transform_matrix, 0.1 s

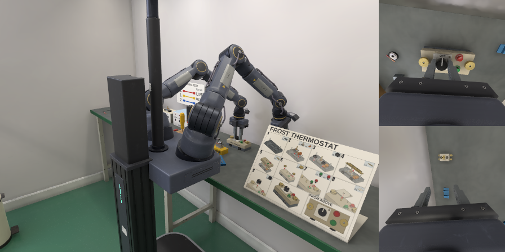R 587 -240 142, 34 -3 -94, -94 -2 -34, 58. L 578 49 61, 0 0 -100, 1 -100 0, 29. Base. Camera -572 -877 612, 60 73 -31, 77 -64 0
right matrix: 0.010 -0.939 0.344 0.587 -0.999 -0.020 -0.026 -0.240 0.031 -0.343 -0.939 0.142; gripper: 0.058
left matrix: 1.000 0.014 0.000 0.578 0.014 -1.000 0.002 0.049 0.000 -0.002 -1.000 0.061; gripper: 0.029
base: 0.000 0.000 0.000

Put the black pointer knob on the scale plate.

right matrix: 0.010 -0.939 0.343 0.587 -0.999 -0.020 -0.026 -0.240 0.031 -0.343 -0.939 0.142
left matrix: 1.000 0.013 -0.001 0.577 0.013 -1.000 0.001 0.049 -0.001 -0.001 -1.000 0.048; gripper: 0.021
